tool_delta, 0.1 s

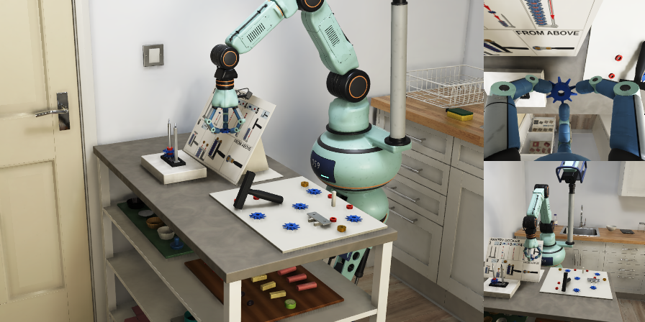R -48 673 2191, 1 100 0, 0 0 -100, 40, tips 0 -29 132, 24 14 132, -24 14 132. Base. Camera 1717, 0 33 94, 100 -1 0

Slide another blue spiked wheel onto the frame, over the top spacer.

R455472490501499494485t500506497i492495496m508496496
